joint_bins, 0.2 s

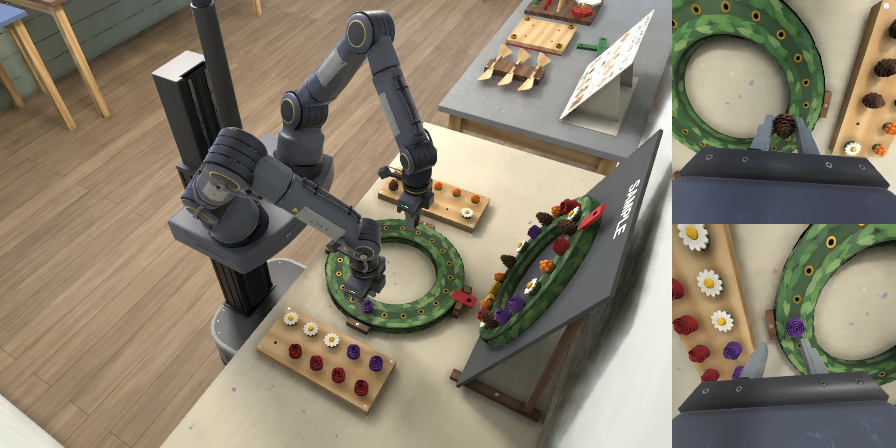R joints -3 39 3 101 -31 47 29, 477 -174 98, 0 0 -100, 1 100 0, 47. L joints -20 41 -5 99 -23 48 32, 467 100 117, 0 1 -100, 0 100 1, 30. Torso joints 532. Base. Camera 825 -770 1105, -39 56 -73, 85 53 -5

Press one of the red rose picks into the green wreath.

142 128 127 114 132 135 113 108 108 138 131 122 131 130 148 43 128 128 128 128
